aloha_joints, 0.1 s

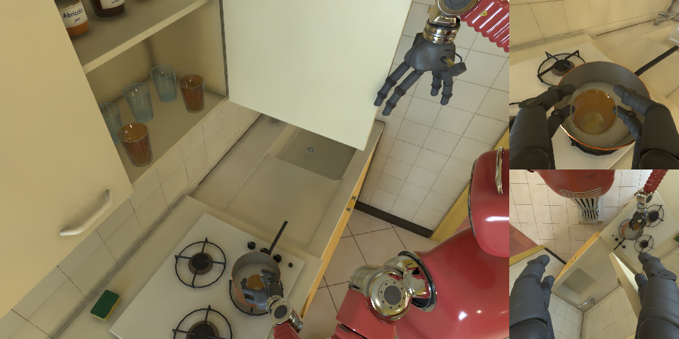R joints 160 -8 -117 47 -16 115 145, 321 62 1778, 0 0 -100, 0 100 0, 126, tips 18 -74 147, 18 74 147, -18 74 147, -18 -74 147. L joints -58 42 11 130 157 31 -19, 301 437 1104, 82 16 -55, 20 -98 0, 56, tips 18 36 147, 18 -36 146, -18 -38 147, -18 38 147. Torso joints 760. Camera -200 576 2232, 66 -18 -73, -27 -96 0
[-1.004, 0.738, 0.196, 2.266, 2.740, 0.544, -0.337, 0.44, 0.018, 0.036, 0.147, 0.018, -0.036, 0.146, -0.018, -0.038, 0.147, -0.018, 0.038, 0.147, 2.786, -0.140, -2.041, 0.827, -0.279, 2.011, 2.539, 1.00, 0.018, -0.074, 0.147, 0.018, 0.074, 0.147, -0.018, 0.074, 0.147, -0.018, -0.074, 0.147, 0.760]

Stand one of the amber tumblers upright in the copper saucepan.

[-1.008, 0.752, 0.188, 2.259, 2.715, 0.542, -0.305, 0.45, 0.018, 0.036, 0.146, 0.018, -0.036, 0.146, -0.018, 0.001, 0.134, -0.018, -0.002, 0.134, 2.786, -0.141, -2.041, 0.825, -0.279, 2.013, 2.539, 1.00, 0.018, -0.074, 0.147, 0.018, 0.074, 0.147, -0.018, 0.074, 0.147, -0.018, -0.074, 0.147, 0.760]
